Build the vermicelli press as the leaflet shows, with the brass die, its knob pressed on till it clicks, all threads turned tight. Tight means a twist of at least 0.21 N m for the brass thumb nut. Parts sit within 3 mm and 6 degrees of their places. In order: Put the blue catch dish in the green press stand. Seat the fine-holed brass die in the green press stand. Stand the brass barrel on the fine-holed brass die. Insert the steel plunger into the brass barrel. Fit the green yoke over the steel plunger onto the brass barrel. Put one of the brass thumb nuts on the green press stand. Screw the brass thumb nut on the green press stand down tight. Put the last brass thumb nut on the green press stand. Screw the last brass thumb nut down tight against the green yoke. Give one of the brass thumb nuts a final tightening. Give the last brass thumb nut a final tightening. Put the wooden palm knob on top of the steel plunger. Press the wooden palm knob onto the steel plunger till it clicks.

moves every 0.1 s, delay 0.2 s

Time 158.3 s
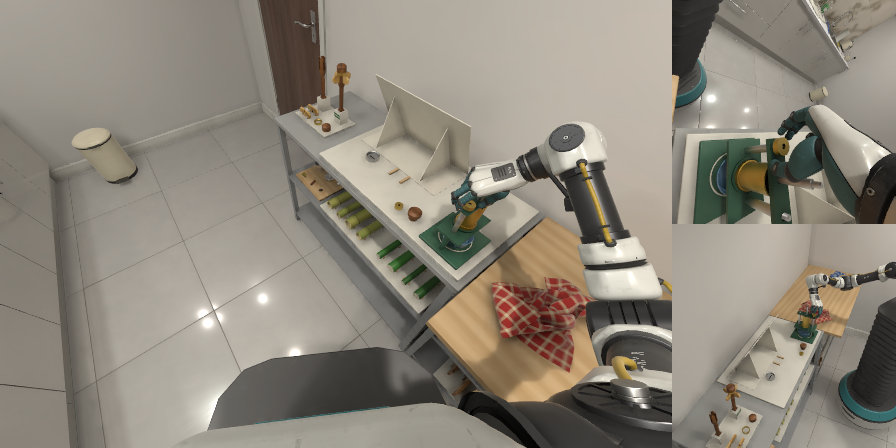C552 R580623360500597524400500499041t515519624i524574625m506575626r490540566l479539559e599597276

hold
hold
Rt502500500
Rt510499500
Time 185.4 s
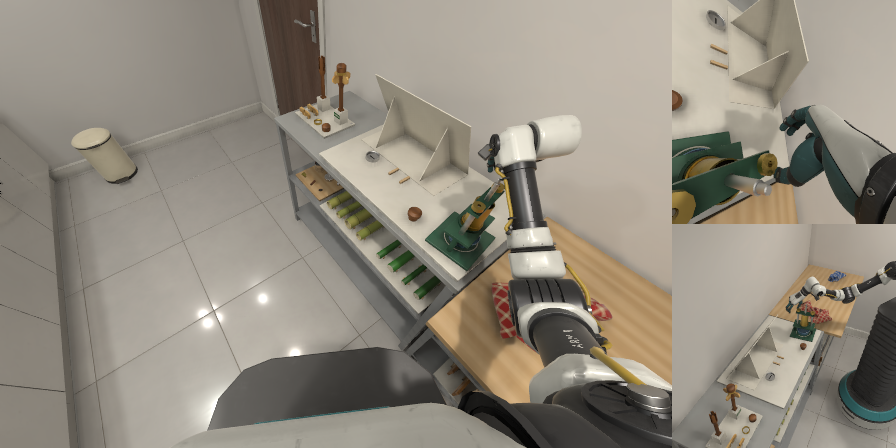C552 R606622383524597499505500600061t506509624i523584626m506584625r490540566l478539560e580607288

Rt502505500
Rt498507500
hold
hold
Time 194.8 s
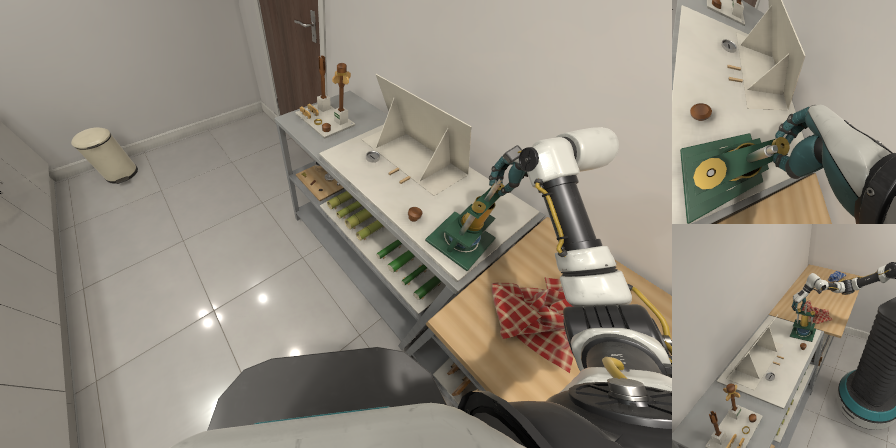C552 R604623375500600500505500600020t513530624i525565625m506565625r490543555l478542551e595603275

Rt500499500i500499500m500499500
Rt500498500i500502500m500502500
Rt500496500i500504500m500504500
Rt501491500i500508500m500508500r500499502l500499501
R499498499i499508499m500508499r500498506l501497503
Rt501495500i499504500m500504500r500499504l501498506
Ri499500500m501500500r500497504l501499504
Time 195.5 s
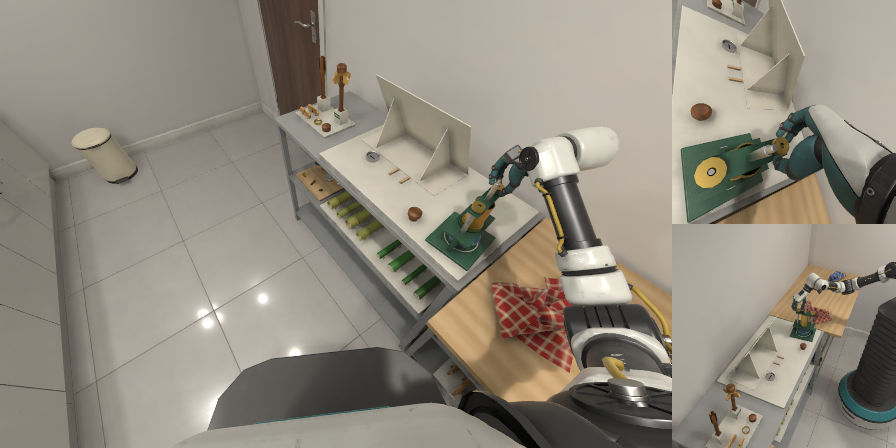C552 R604623375500600500505500600030t513525624i525570625m506570625r490543556l478542551e595602276

R499498499500490500500t501500500r500499505l500500502
R499498499500472500500m500499500l500500502
R500498499500458500500
R500498500500453500500r500500502
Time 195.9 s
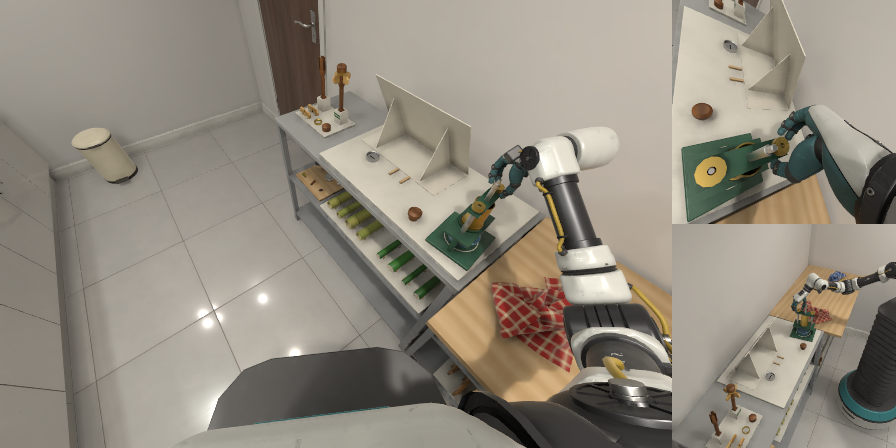C552 R604623375500600500501500600039t514520624i524574625m507574625r490539562l479540556e596602276

R500498500500452500500l500500502
R499497500500455500500r500500501
R499498500501458500500
R498497499501465500500
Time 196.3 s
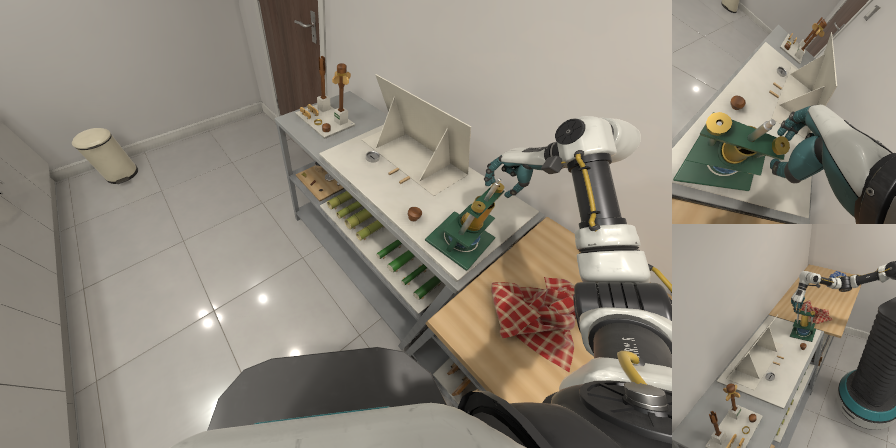C552 R604623375500600499443501582039t515520624i524573625m506574625r490540566l478540558e596595284

R498497498500479500500l501499501
hold
hold
R499498498
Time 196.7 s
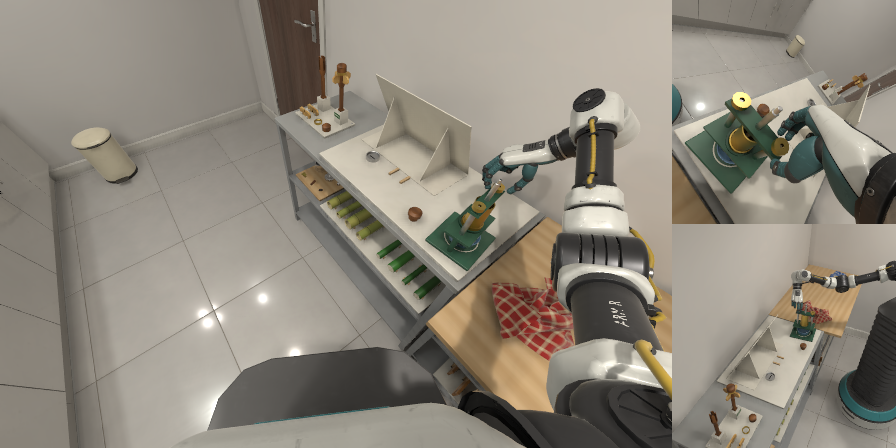C552 R604623375499600500412499548039t515520624i524573625m506574625r490540566l478540559e589587298

Rt500503500i500497500m500497500
Rt500511500i500488500m500488500
R499498499
Rt500510500i500492500m500490500
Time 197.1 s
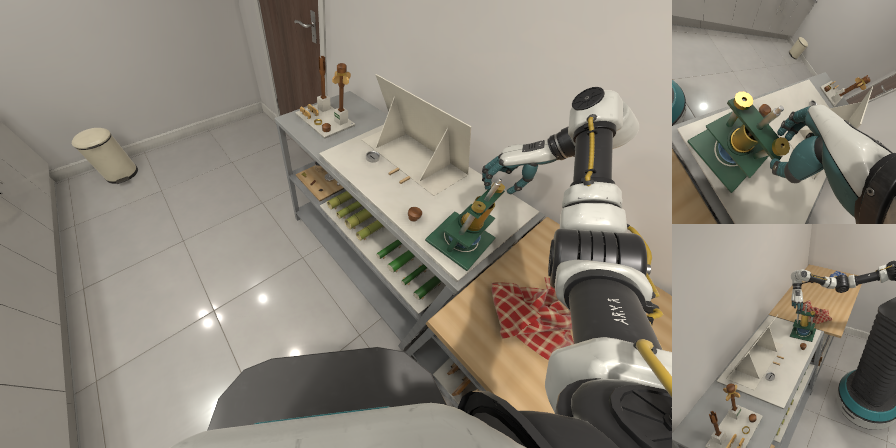C552 R604623375500600500412500547038t515520624i524573625m506573625r490540566l479539560e589586299

Rt500501499i499498499m500498498
Rt502516495i498492497m500492496r500501498l500500498
Rt503529488i497485494m499486492r500500497
Rt504534485i497482493m499483492l501500497
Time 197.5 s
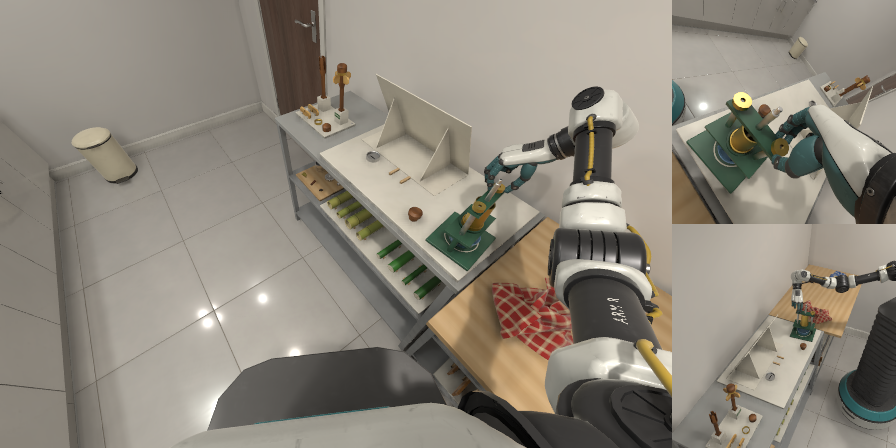C552 R604623375500600500412500547024t515527624i524566626m506566626r490540566l479539560e589586298

Rt504534486i497480493m499481492r500500497
R499497498501504500500t503533486r500500497l501501497
R499497498501509500500r500500497
R500498498500514499500m501483492r500500497l500500498
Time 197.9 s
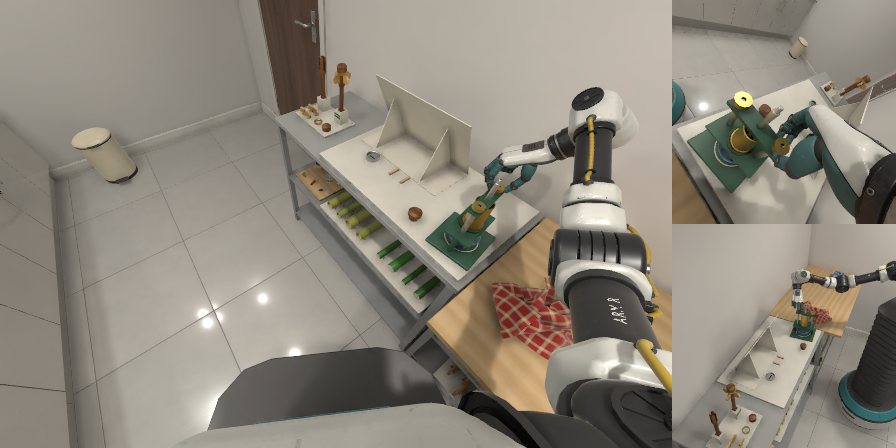C552 R604623375500600500412500548020t515530624i524565625m505565625r490540562l479539557e589586298

R500498498500517500500r500500497l500500498
R500498498500517500500
R500498498500515500500t506533485r499501498l500501498
R500498499500510500500
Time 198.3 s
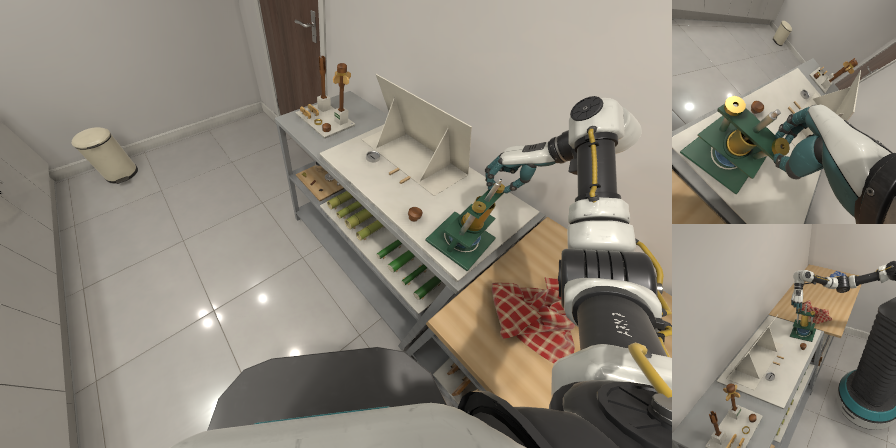C552 R604623375500600500423500564020t512530623i525564625m506566625r491540559l479540554e592590292

hold
Rt508533486m499481492r500501499l500501499
hold
hold
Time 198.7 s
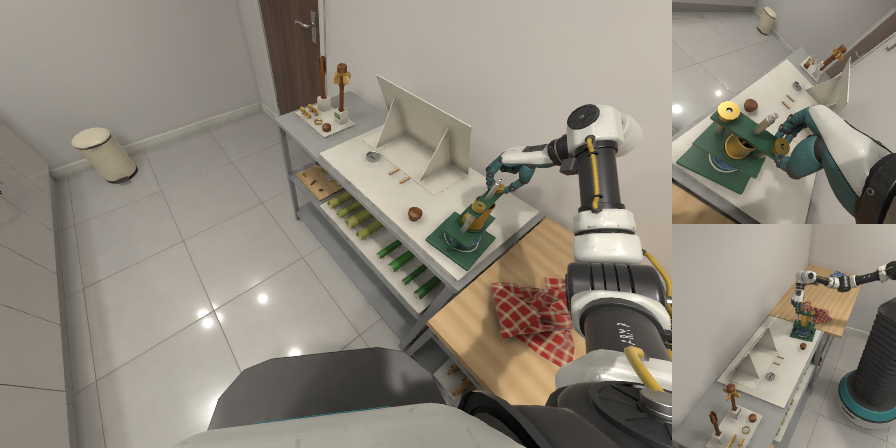C552 R604623375499600500430500572020t512530623i525564625m506566625r490541558l479541552e595593288

R500498499500507499500t509533485r500501499l500501499
R500498498500514499500
R499498498500518500500
R499498498500517500500
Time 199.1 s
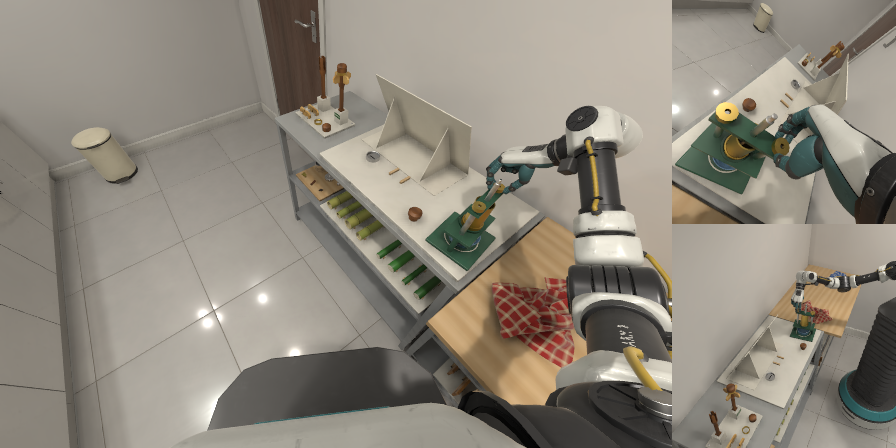C552 R604623375500600500434500576020t513530624i525564625m506565625r490542556l478542551e595593287

R499497498500511500500
hold
R500498499
hold
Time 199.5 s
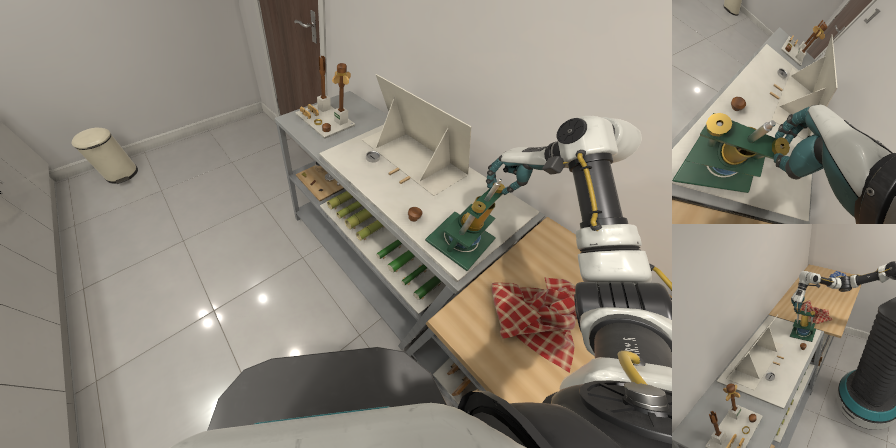C552 R604623375500600500449500586020t513530623i525564625m506566625r490542556l478542551e597595282

hold
R500498499500507499500
R500498499500514499500t510533485i495480492m499481491r500501500
R500498498500517500500
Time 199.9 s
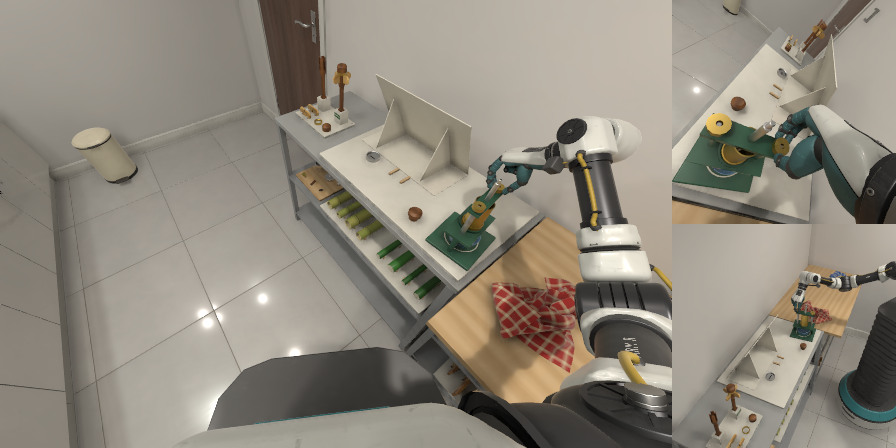C552 R604623375500600500450500586020t513530623i525564625m506566625r490542556l478542551e597595282

R500498498500517500500
R500498499500517500500
R500498499500516499500
R501498499500511499500
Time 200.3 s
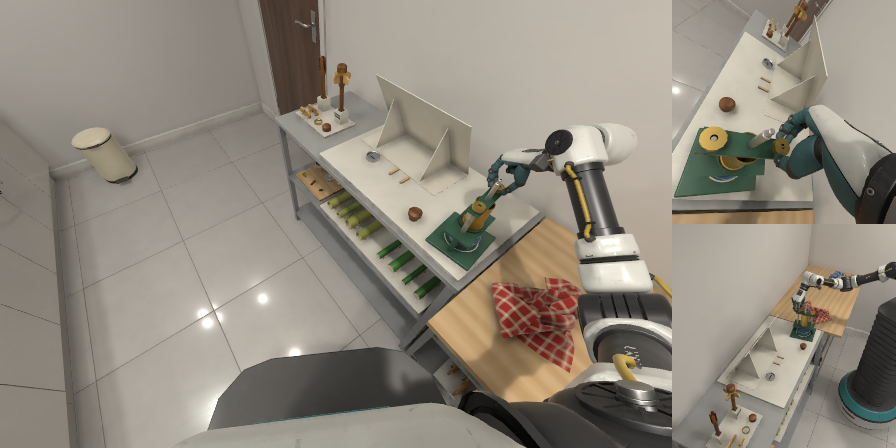C552 R604623375500600500470500595020t513530623i524564625m506566625r490543556l478542551e598597278

hold
R501498499t513533485
hold
hold
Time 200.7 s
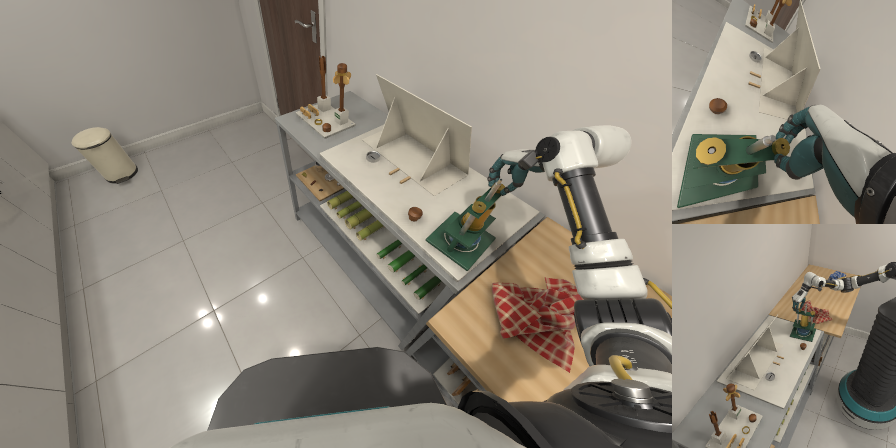C552 R604623375500600500481500598020t512530623i524564625m506566625r490543556l478542551e598599277

R501498498500508500500
R501498498500515500500
R501498498500518500500
R501498498500518499500
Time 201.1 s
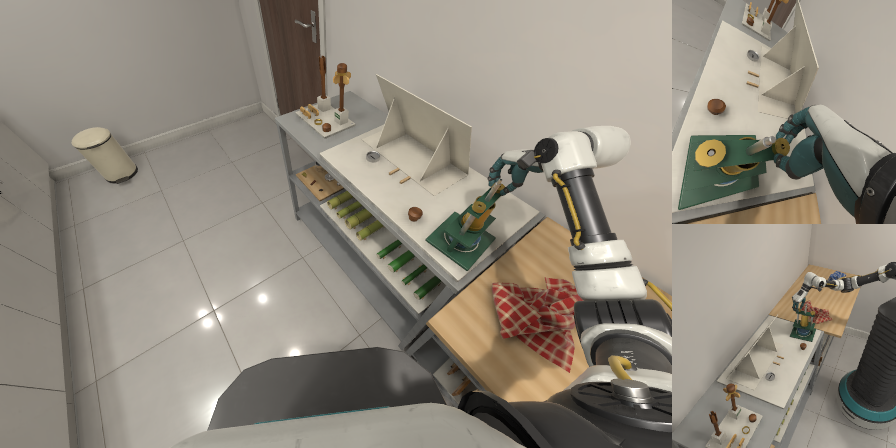C552 R604623375500600500486500599020t512530623i524564625m506566625r490543556l478542551e598599276

R501498499500512499500
R501498499500506499500t514534484
hold
hold
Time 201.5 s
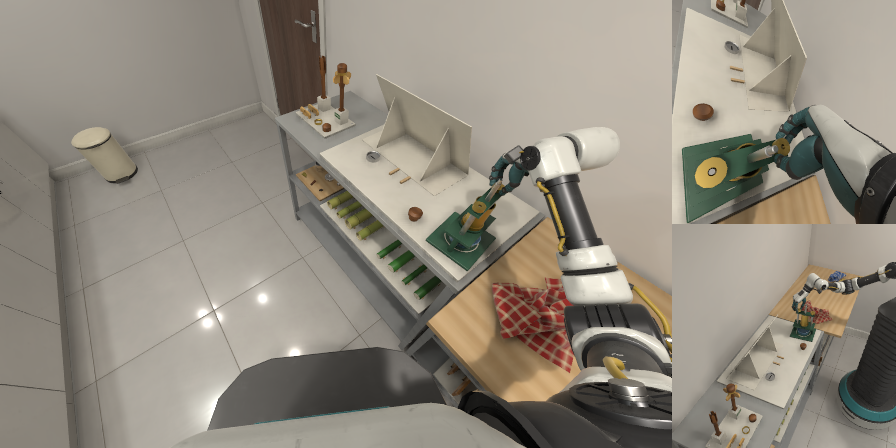C552 R604623375500600500504500600020t511530623i524564625m506566625r490543556l478542551e596602276

Rt512527490i497485495m499485494
Rt504509498i499495499m500495499
Rt500499500i500501500m500501500
R501498498t500497500i500503500m500503500
R501498498t501495500i499505500m500505500
Rt502491500i499508499m500508499r500499502l501498502
Rt503493500i499508499m500505499r500498506l500499503
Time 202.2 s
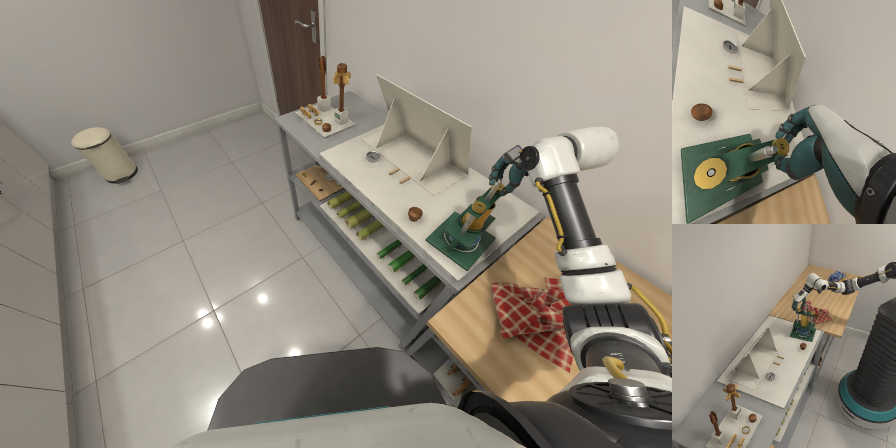C552 R604623375500600501505499600025t511528624i525567626m506568626r490543556l478542551e595602276

Rt503496501i500504500m500502500r500499504l501498506
R498498499500497500500i500500501r500499503l500499503
R499498499500481500500r500500502l501498503
R500498499499464500500l501499503
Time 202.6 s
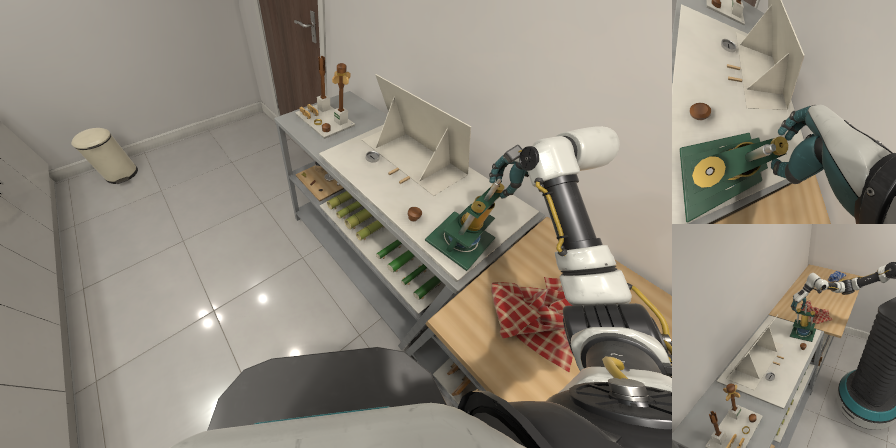C552 R604623375500600500505500600040t514520624i524575625m506574625r490541561l478541554e595602276

R500498500500454500500r500500502
R500498500500452501500r500500502l500500502
R499498500500454500500r500500502
R498497500501457500500r500500502l500500501
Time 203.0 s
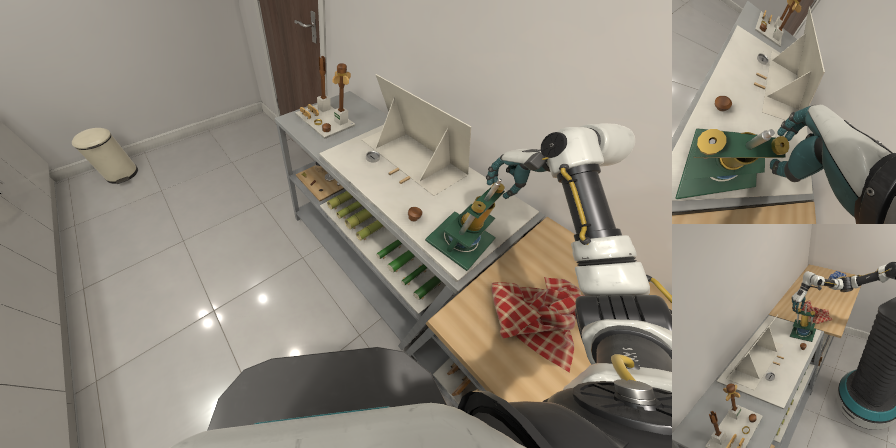C552 R604623375501600499465501594039t515520625i524574626m506574626r490541563l479539558e598597279

R498498500501460500500
R499498499500472500500r500499501
R498498498500486500500
R499498497
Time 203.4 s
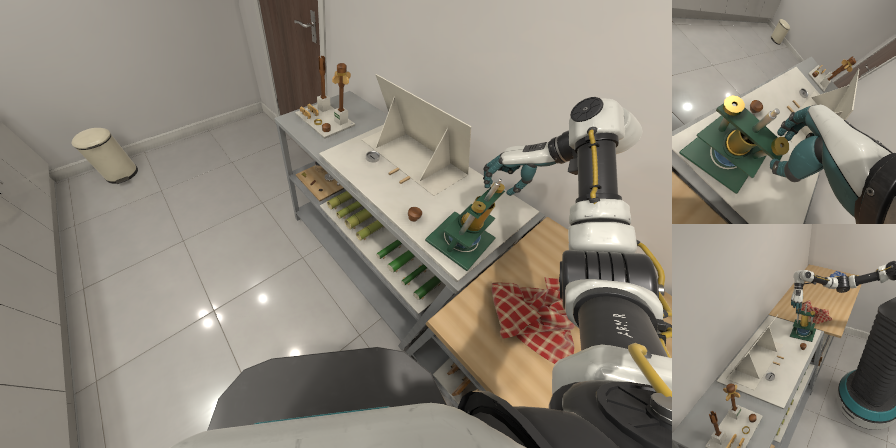C552 R605623375500600500418500557039t515520625i524574626m506574626r490541565l479539559e591589294

hold
hold
hold
Rt500504500i500495500m500496500
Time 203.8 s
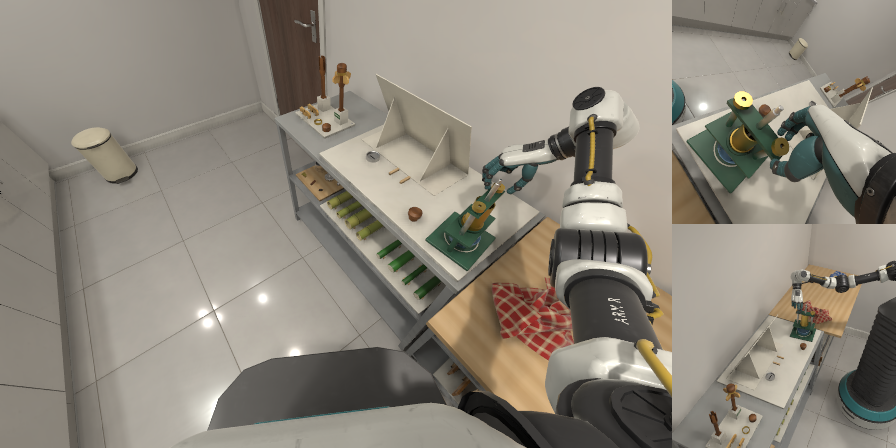C552 R604623375500600500412500547039t515520625i524574626m506574626r490540566l479539559e589586298

Rt500513500i500486500m500487500
hold
Rt501503499i500497499m500499499
Rt502513495i498494496m500496496r500500499l500501499
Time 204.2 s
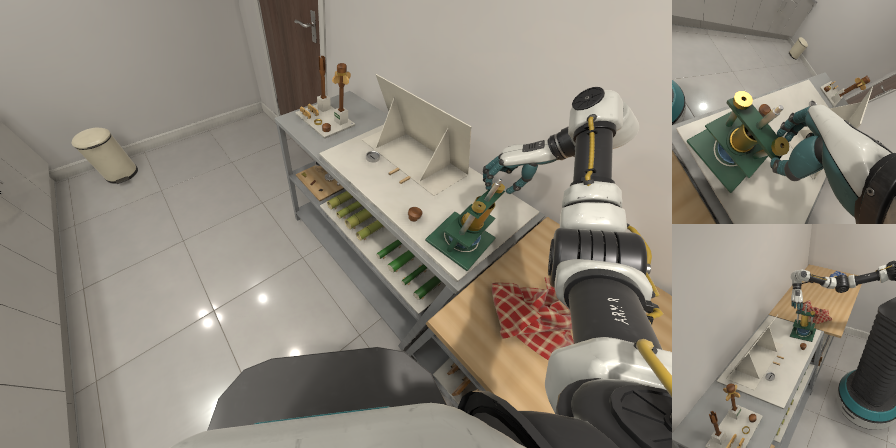C552 R604623375500600500412500547030t515524625i524569626m506569626r490540566l479539559e589586298

Rt503527489i497488494m500490493r500500497l500500497
Rt504533486i497482494m499485493l501500497
R499497498500503499500t504530488r500500497l501500497
R499497498500507499500t503523492i498484496m499488496r500500497l501501497
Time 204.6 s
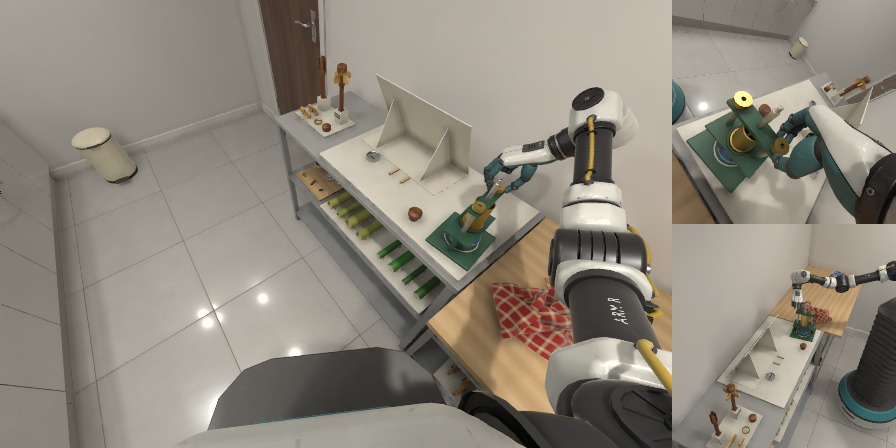C552 R604623375500600500412500547022t515529623i524567625m506566624r490540564l479539558e589586298

R499497498500511500500t504527490i498482495m500486495
R499497498500514500500t506531487i498481494m500485494r500500497l500500498
R499497498500516500500t507532486i497481493m500483493r499500497l500500498
R499497498501516500500l500500498
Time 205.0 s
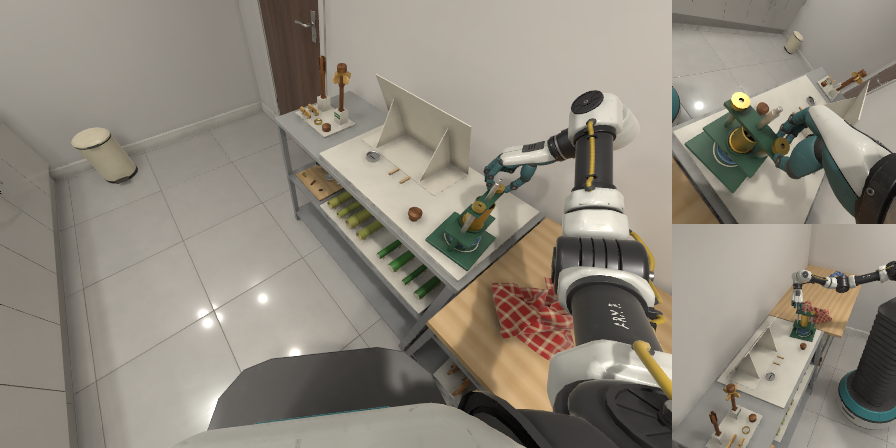C552 R604623375500600500416500554021t513530623i524566626m505566625r491540561l479540555e591588295

R499497498501514500500i496481493r500501498l500501498
R499497498500511500500t510532486
R499497499500508500500
Rt513532486r499501499l500501499
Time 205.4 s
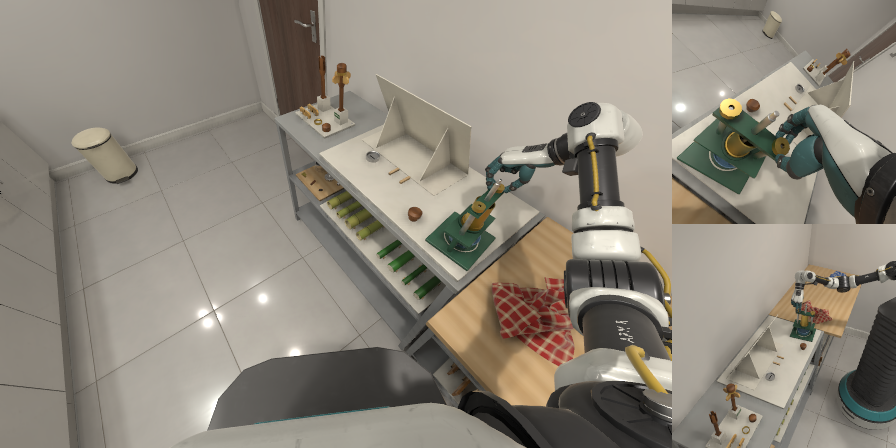C552 R604623375500600500428500570020t510531623i525565625m506566625r490540558l479540552e594592288

hold
hold
R499497498500507500500t514532485r500502499
R499497498500513500500
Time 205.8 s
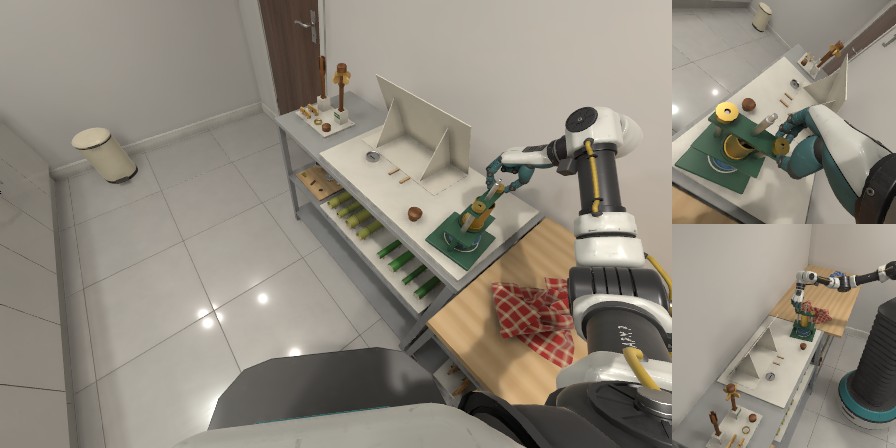C552 R604623375500600500433500574019t509531623i525565625m506565625r490541557l478541551e595593287

R499497498500516499500t515533485
R499497499500516499500
R499498499500511500500
hold
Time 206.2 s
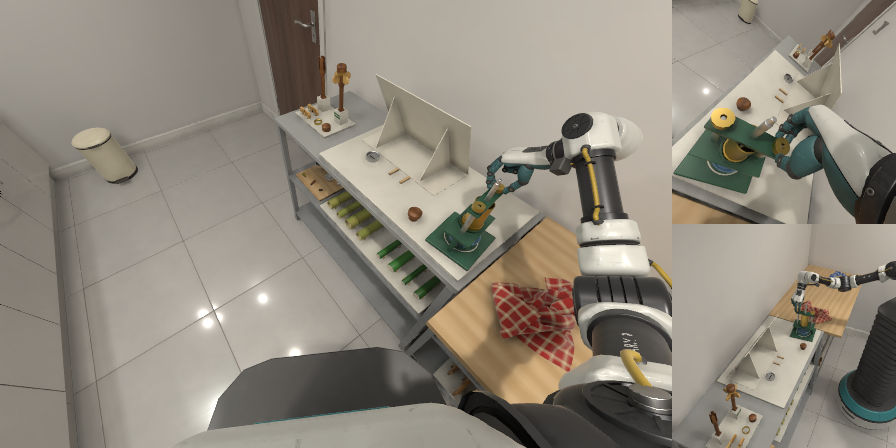C552 R604623375500600500443500582020t511531623i525565625m506566625r490543556l478541551e597595283

Rt514533485m499482492
hold
hold
R500497500t508517495i497491497m500491497
Rt499500500i500499500m501500500
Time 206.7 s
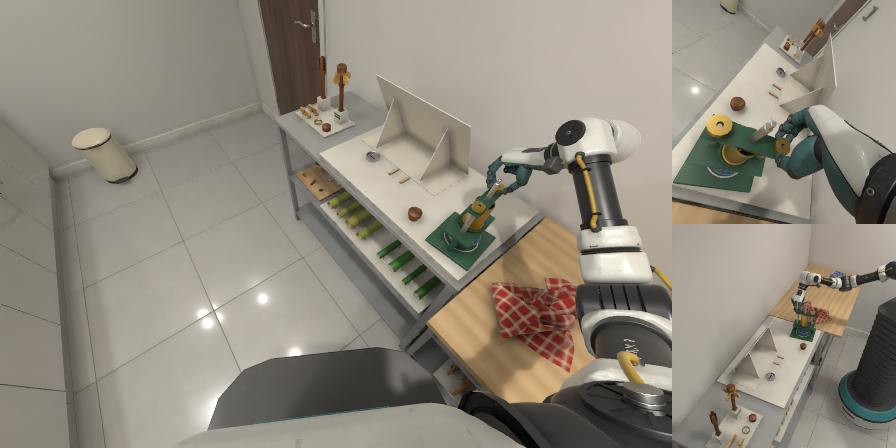C552 R604623375500600500451500587020t511531623i525564625m505567625r490543556l478541551e598596281

Rt500498500i500502500m501502500
Rt500496500i500504500m500504500
R500498499500501499500t502489500i500510500m500510500r500499502l500499501
Rt504486500i500513499m500511500r500497503l501497503
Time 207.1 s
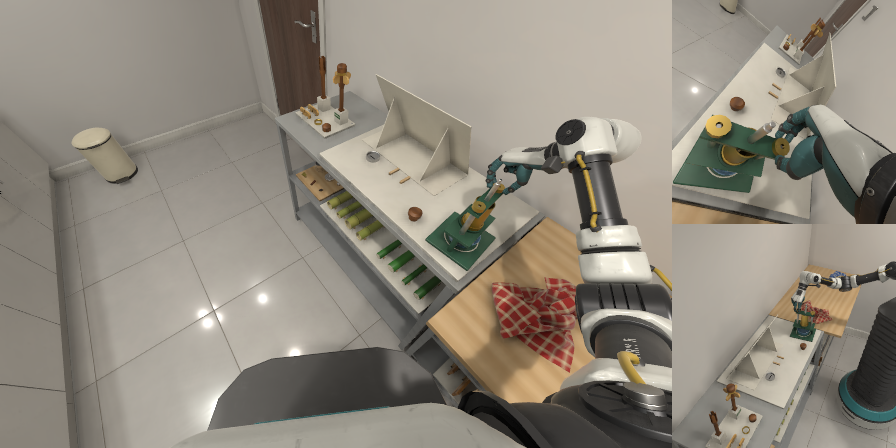C552 R604623375500600500451500587024t510528623i526566625m506569625r490543556l478541551e598596281

Rt503490501i499510500m500506500r500498506l500498505
Rt503496501i498504500r500499504
Ri499499501l500500502
Rt501501500i499498500m501499500r500501504l501500502
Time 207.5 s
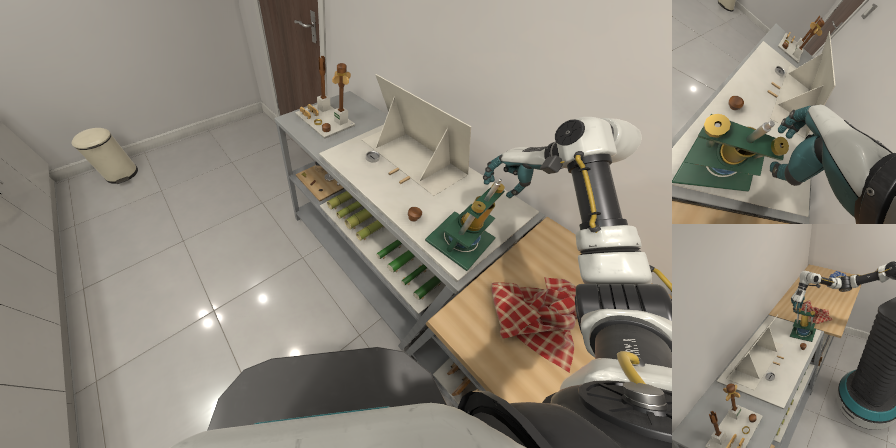C552 R604623375500600500452500588048t514515624i525579625m506578625r490540560l478539555e597596281

hold
hold
Rr500500502l500500502
Rr500499501
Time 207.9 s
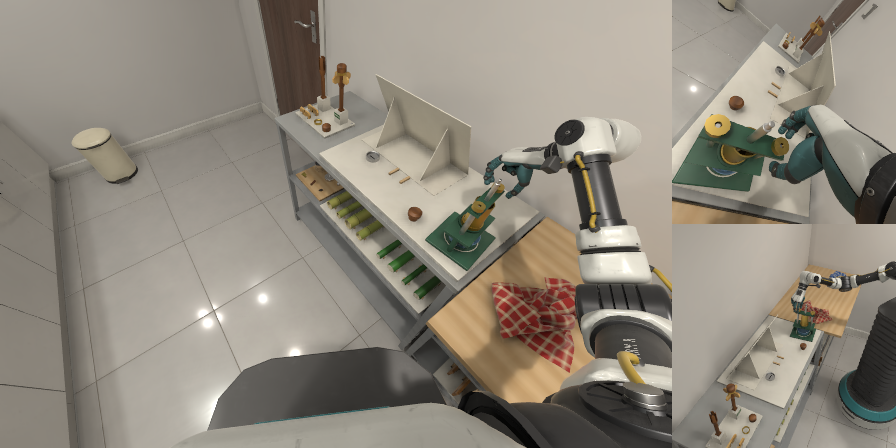C552 R604623375500600500452500588046t515516624i524577625m507577625r490541565l479539557e597596281

R499493499l500500502
R499486499r500499501
R498475498501498499500
R497466497501495498500
R494463495502490497500
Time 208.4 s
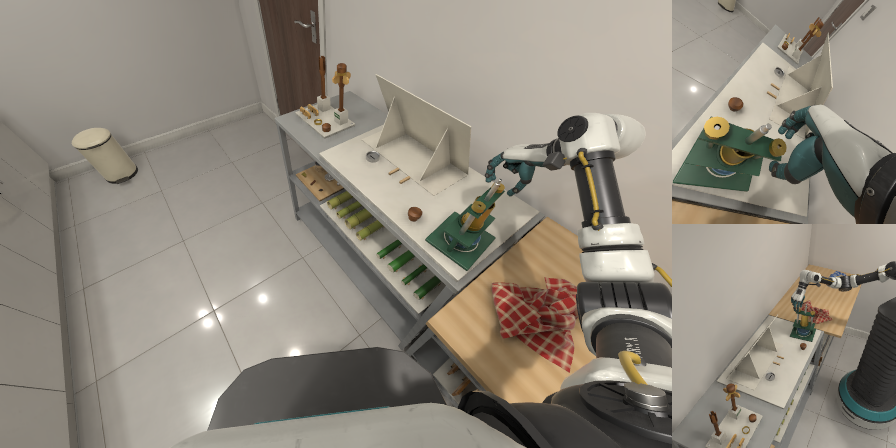C552 R604620375500600500452500588046t515516624i524577625m507577625r490540566l478539559e597595282

R489468493503485497500
R486476489503481496500
R484482486503481496500
R484486484503481497500
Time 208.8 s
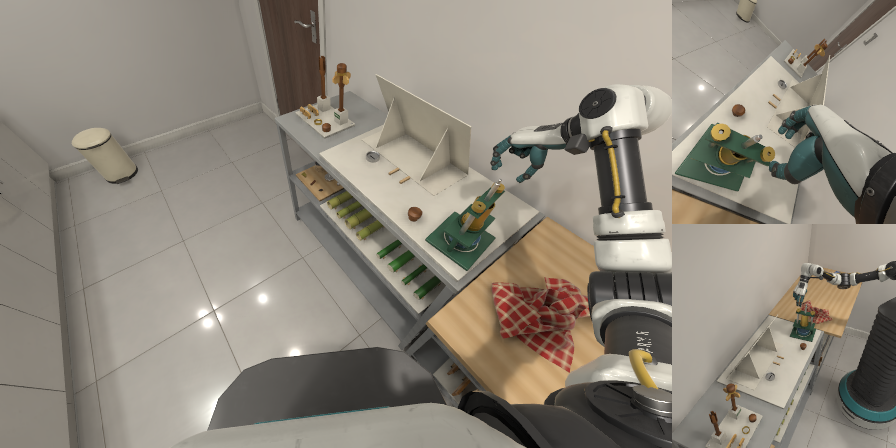C552 R601607374504600504438500579046t515516624i524577625m507577625r490540566l478539560e599591283

R483491482503481497500
R485496481504480497500
R486501481504480498500
R488505482504481499500
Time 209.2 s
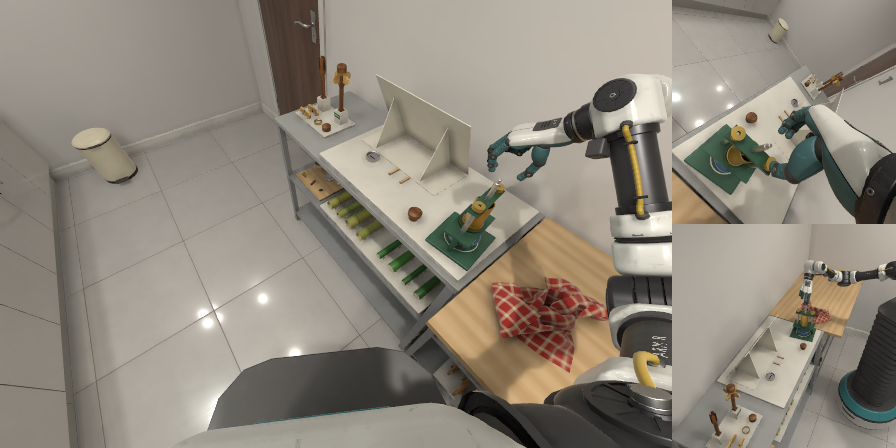C552 R595603368508599510419501559046t515516624i524577625m507577625r490540566l478539560e603588280

R488509483504481499500
R490511486503481499500
R490513489503480499500
R491514492503481499500
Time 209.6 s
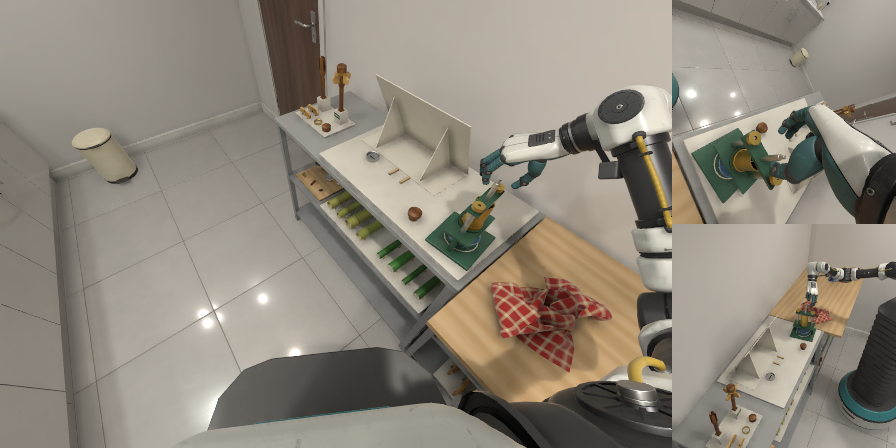C552 R591606361507598518406500535046t515516624i524577625m507577625r490540566l478539560e608585274

R491514494503480500500
R492513496502482500500
R492513498502484500500
R494513499501489499500
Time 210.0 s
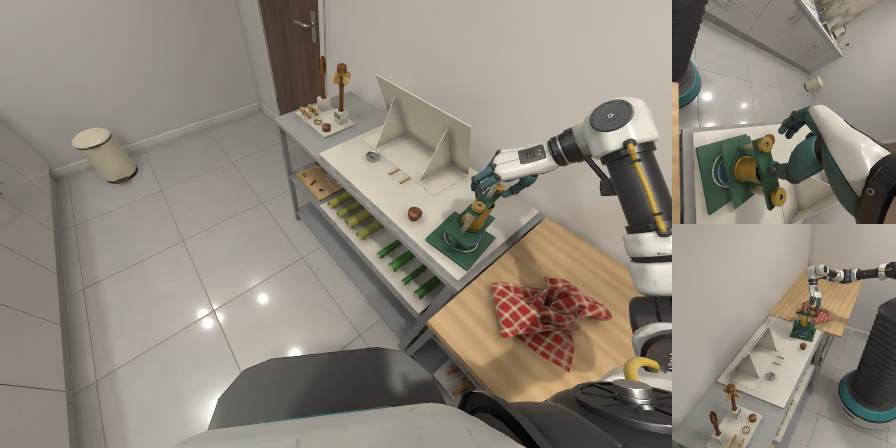C552 R587612359502597523400500508046t515516624i524577625m507577625r490540566l478539560e607588273

R497513499
R499510499500499500500
R500505499
hold
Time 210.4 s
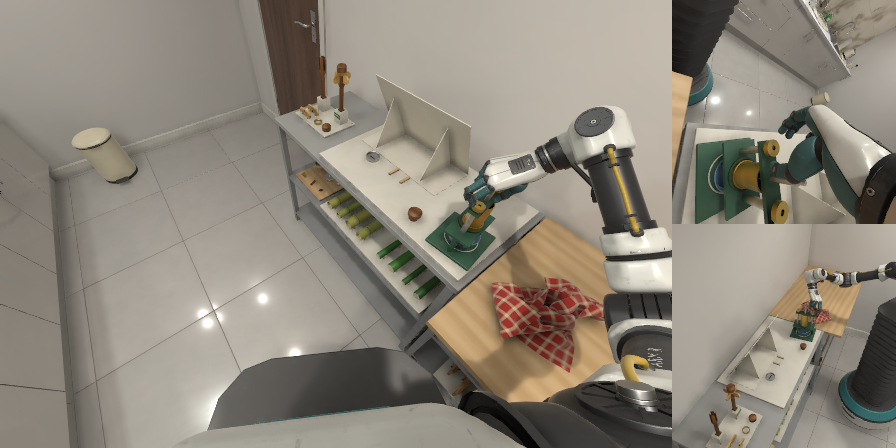C552 R586618358499597524400500495046t515516624i524577625m507577625r490540566l478539560e603592276

hold
hold
R498502499t500504500i500498500m500498500
R498505500t501514498i500493499m499493498r500500498l500500498
R498507500500499500500t500506500i500497500m500497500r500500499l501500500
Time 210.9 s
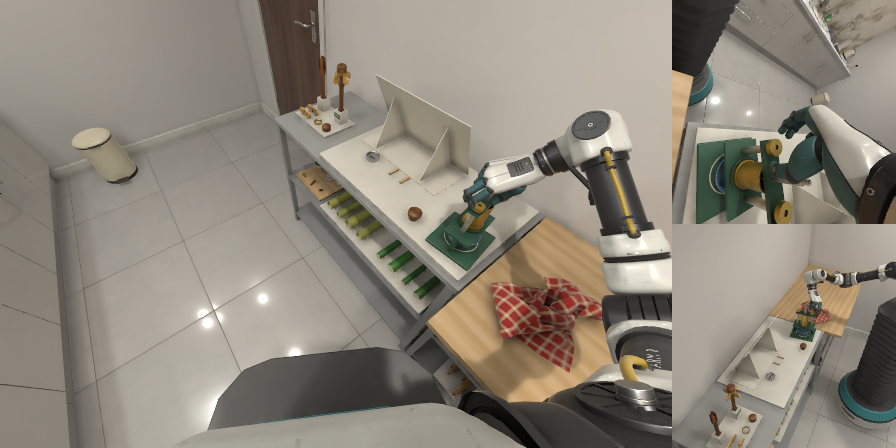C552 R586619359499597524400500495046t515516624i524577625m507577625r490540566l478539560e603593276

R499506500t501515497i499492499m500492498r500500498l501500498
R499503499t500494501i500502501m500502501r500500501l500500501
Rl500500501
Rt500490501
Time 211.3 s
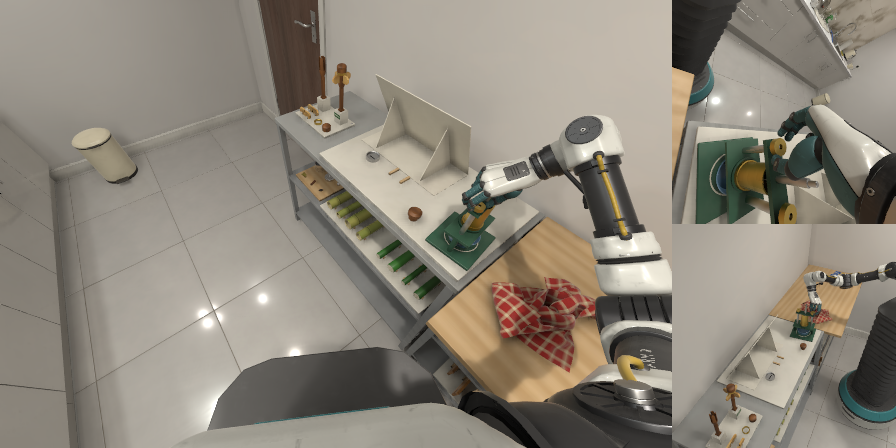C552 R586622359499597524400500495028t515528623i523570625m506570624r490540565l479539558e601594276

Rt500495501
Rt500499500
R499499499t500513500i500487500m500488500
R499500499
